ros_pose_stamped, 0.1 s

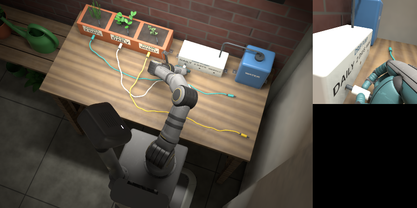R 576 55 881, 60 -6 -80, -8 -100 1, 4, tips 15 26 91, 15 48 92, 6 38 53. Base. Camera -299 -131 2570, 35 14 -93, 34 -94 -1
pose: {position: {x: 0.5758, y: 0.0553, z: 0.8806}, orientation: {x: 0.947, y: -0.036, z: 0.320, w: 0.017}}
gripper: {position: 0.0040}
thumb: {thumb_x: 0.0150, thumb_y: 0.0263, thumb_z: 0.0909}
index: {index_x: 0.0153, index_y: 0.0476, index_z: 0.0922}
middle: {middle_x: 0.0055, middle_y: 0.0383, middle_z: 0.0526}
base: {forward: 0.0000, left: 0.0000, turn_left: 0.000}

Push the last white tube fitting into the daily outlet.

pose: {position: {x: 0.5779, y: 0.0551, z: 0.8804}, orientation: {x: 0.947, y: -0.036, z: 0.320, w: 0.018}}
gripper: {position: 0.0000}
thumb: {thumb_x: 0.0170, thumb_y: 0.0413, thumb_z: 0.0829}
index: {index_x: 0.0186, index_y: 0.0336, index_z: 0.0822}
middle: {middle_x: 0.0056, middle_y: 0.0380, middle_z: 0.0519}
base: {forward: 0.0001, left: -0.0001, turn_left: 0.000}
